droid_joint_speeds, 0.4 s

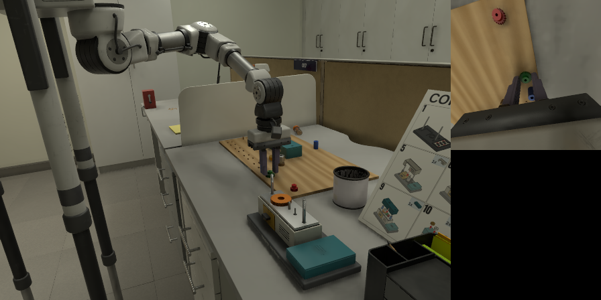R joints -36 96 114 118 96 67 8, 628 -134 31, 0 0 -100, -100 0 0, 24. Torso joints 650. Base. Camera 263 -887 382, 28 90 -32, 94 -32 -7

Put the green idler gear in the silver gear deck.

[-0.01, 0.02, -0.02, 0.01, -0.03, 0.01, 0.00, 0.91, 0.000, 0.000, 0.000, 0.000]
